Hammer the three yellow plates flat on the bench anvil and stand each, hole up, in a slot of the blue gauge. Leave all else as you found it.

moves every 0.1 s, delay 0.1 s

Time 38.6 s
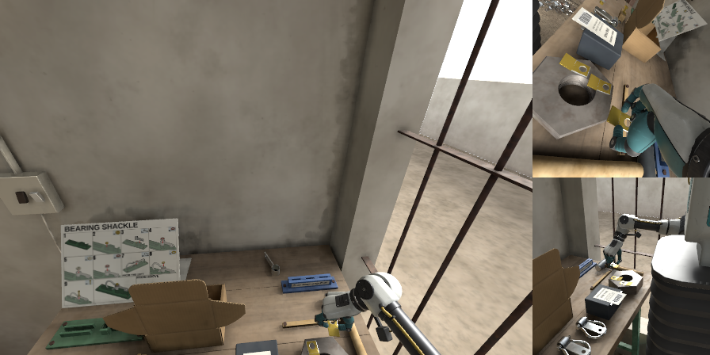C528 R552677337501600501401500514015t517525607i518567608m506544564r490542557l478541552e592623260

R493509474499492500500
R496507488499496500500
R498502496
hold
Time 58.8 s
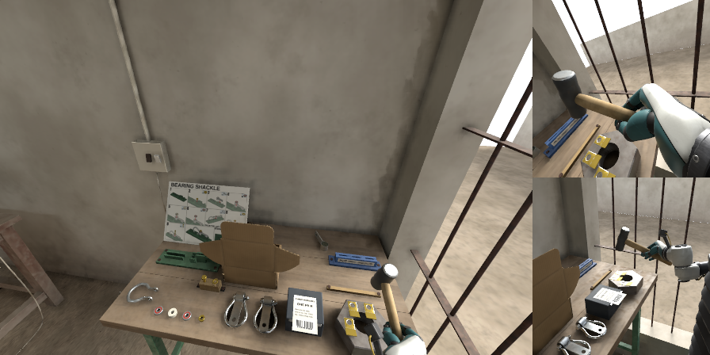C528 R585654327516555582598482493000t514542622i516555625m505549623r488550622l473551609e573630214

R498522494495500500500
R501429509523500496500
R500395502527500496500t505523489i502483493m500496498r500499500
R496403489521499497500t507528487i503483493
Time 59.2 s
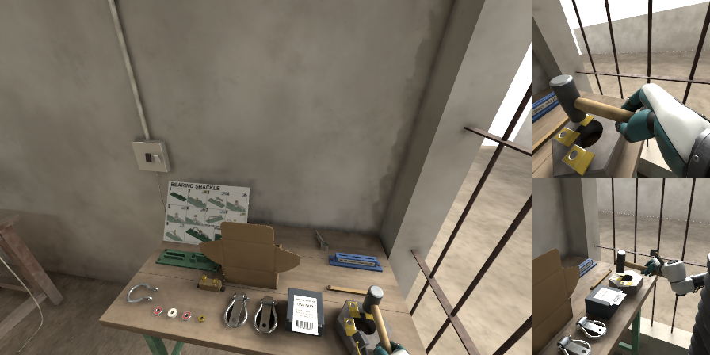C528 R585666326517563576598480494000t511540622i517555625m505549623r488550622l473551609e570632215

R496446484511500499500t503525488i500481492
R496477493t503527487
hold
hold
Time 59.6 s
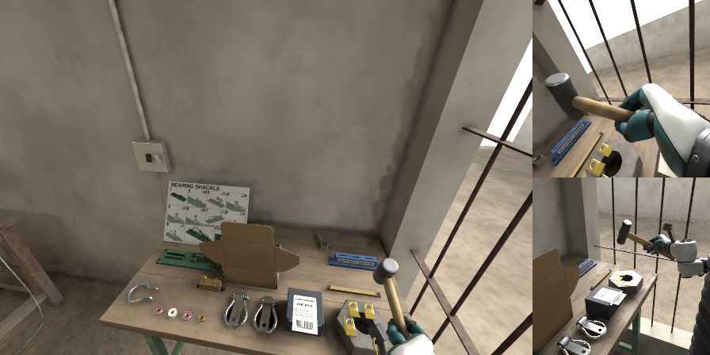C528 R585641324518549585598480491000t513541622i521555625m505548623r488549622l472551609e575628211

hold
R500527511501500501500
R500561517496499502500
R499599504483500504500
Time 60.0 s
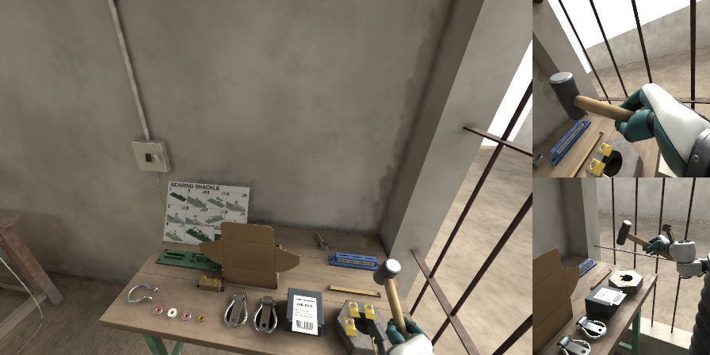C528 R585649327517551584598481492000t513542622i520555625m505548623r488549622l472551609e573630214

R496601489475500505500
R498524494495500502500
R500429509523500497500
R500393502528500496500i500483493
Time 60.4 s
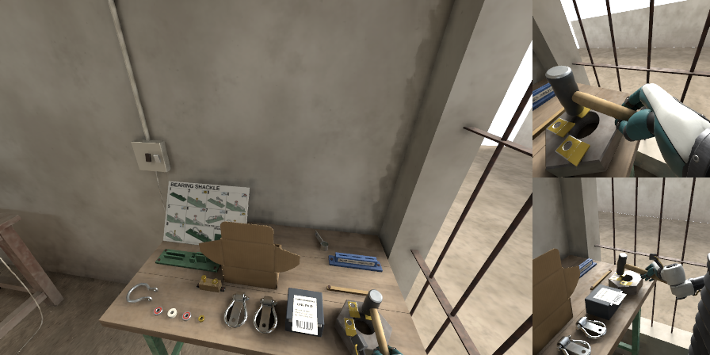C528 R584676325514568572599484495000t513543622i520554625m505549623r488549622l473551609e567633215

R496401488521500497500
R496445483510500498500
R496476494i498482492
R498492500
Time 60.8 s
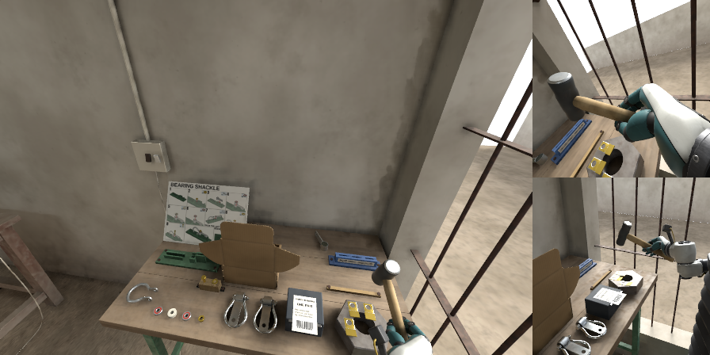C528 R584641324516548586598482492000t514541622i522555626m505548623r488549622l473551609e575628210

hold
R498495501
R499513505502500500500
R500544515499500500500
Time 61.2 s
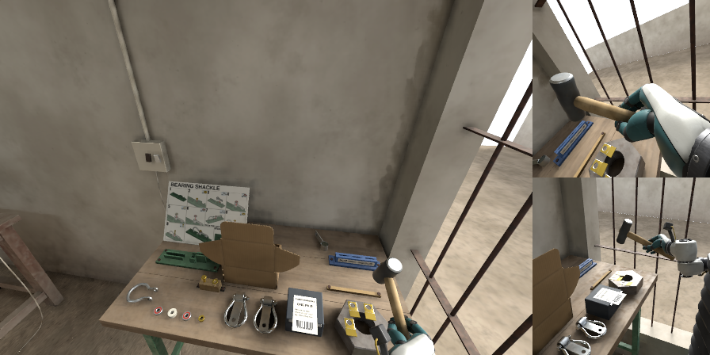C528 R584640324517548586598481492000t513541622i521556625m505548623r488549622l473551609e576627210

R501580512488501502500
R498609495474501504500
R497567489482500503500
R499472503510500499500
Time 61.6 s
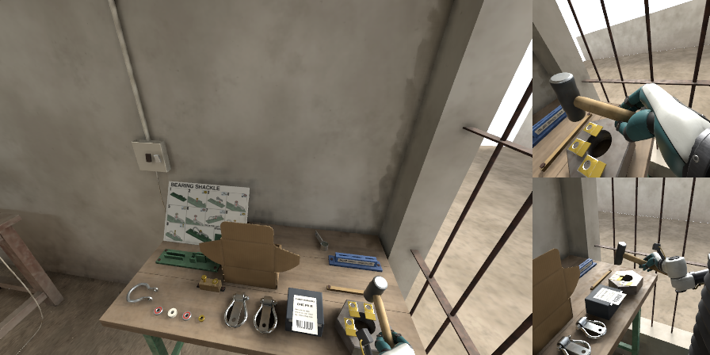C528 R584677325515568571598483495000t514542622i521555625m505548623r488549622l473551609e566633216

R501406507527500496500i499484493l500499499
R497391496526500497500
R496423483515500498500
R496462488508500499500
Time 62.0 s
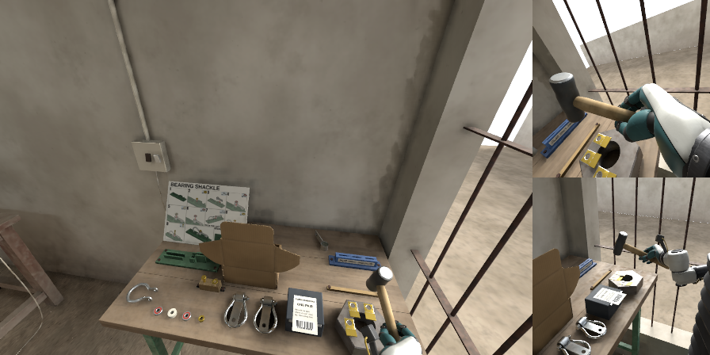C528 R585649327517551585598482492000t513541623i522556626m505548623r488549622l473550609e573630213

hold
hold
hold
R500527511500501500500
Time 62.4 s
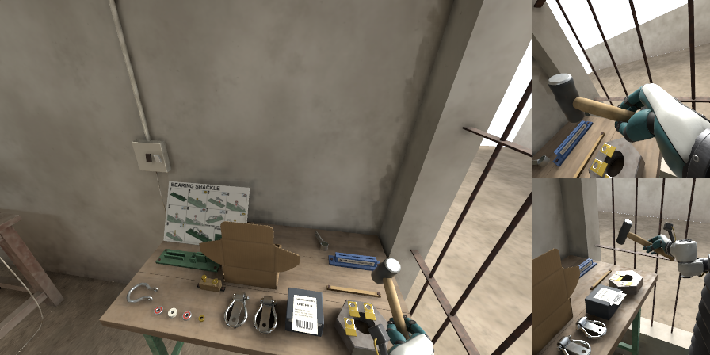C528 R584640324517547586598481491000t513541623i522556626m505548623r488549622l473550608e575628211

R501562517495502501500
R499600504481502503500
R496601489474501505500
R497522493495500501500
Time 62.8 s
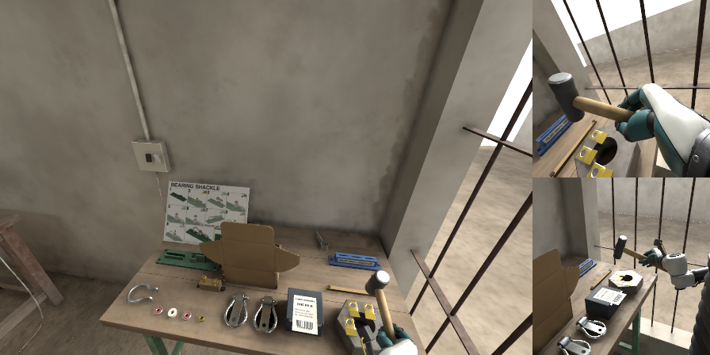C528 R585671326517564575598483492000t513541623i522556626m505548623r488549622l473550608e566634217

R500427509523499496500
R500392503528500496500
R496401489522500498500
R496445483
